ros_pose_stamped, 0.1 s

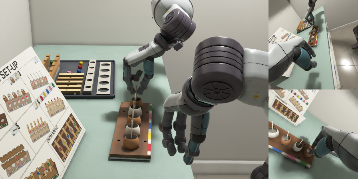R 605 -133 85, 5 -3 -100, 95 -32 6, 0, tips 21 46 153, 25 70 155, 9 54 91. L 638 349 141, 0 -1 -100, -15 99 0, 20, tips 21 -38 153, 30 -78 155, 6 -78 154. Base. Camera 923 974 559, -25 -89 -38, -96 26 2
right_pose: {position: {x: 0.6050, y: -0.1332, z: 0.0850}, orientation: {x: 0.812, y: 0.584, z: 0.011, w: 0.029}}
right_gripper: {position: 0.0000}
right_thumb: {thumb_x: 0.0213, thumb_y: 0.0461, thumb_z: 0.1533}
right_index: {index_x: 0.0245, index_y: 0.0700, index_z: 0.1548}
right_middle: {middle_x: 0.0087, middle_y: 0.0538, middle_z: 0.0905}
left_pose: {position: {x: 0.6379, y: 0.3490, z: 0.1413}, orientation: {x: 0.077, y: -0.997, z: 0.002, w: 0.002}}
left_gripper: {position: 0.0197}
left_thumb: {thumb_x: 0.0212, thumb_y: -0.0379, thumb_z: 0.1530}
left_index: {index_x: 0.0298, index_y: -0.0777, index_z: 0.1546}
left_middle: {middle_x: 0.0059, middle_y: -0.0784, middle_z: 0.1541}
base: {forward: 0.0000, left: 0.0000, turn_left: 0.000}

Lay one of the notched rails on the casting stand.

right_pose: {position: {x: 0.6051, y: -0.1332, z: 0.0856}, orientation: {x: 0.812, y: 0.584, z: 0.011, w: 0.029}}
right_gripper: {position: 0.0032}
right_thumb: {thumb_x: 0.0213, thumb_y: 0.0405, thumb_z: 0.1533}
right_index: {index_x: 0.0235, index_y: 0.0755, index_z: 0.1548}
right_middle: {middle_x: 0.0087, middle_y: 0.0538, middle_z: 0.0920}
left_pose: {position: {x: 0.6379, y: 0.3490, z: 0.1414}, orientation: {x: 0.077, y: -0.997, z: 0.002, w: 0.002}}
left_gripper: {position: 0.0202}
left_thumb: {thumb_x: 0.0210, thumb_y: -0.0379, thumb_z: 0.1530}
left_index: {index_x: 0.0298, index_y: -0.0779, index_z: 0.1547}
left_middle: {middle_x: 0.0060, middle_y: -0.0785, middle_z: 0.1541}
